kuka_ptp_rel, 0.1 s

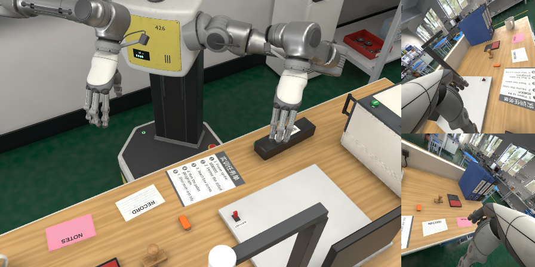R joints 116 38 -74 89 -96 88 -103, 571 68 265, 0 0 -100, 100 0 0, 104, tips 9 -10 133, 25 112 135, 7 113 135, -11 113 131. L joints 1 85 38 127 88 -94 34, 458 506 226, 0 0 -100, -100 0 0, 104, tips 9 10 133, 25 -112 135, 6 -113 135, -11 -113 131. Torso joints 544. Camera 1250 512 957, -67 -19 -71, -28 96 0

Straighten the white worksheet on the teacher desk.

R: PTP_REL {A1 0.02, A2 0.06, A3 0.02, A4 0.14, A5 0.03, A6 0.03, A7 0.07}
L: PTP_REL {A1 0.82, A2 0.88, A3 -4.26, A4 2.11, A5 -1.86, A6 2.72, A7 3.13}
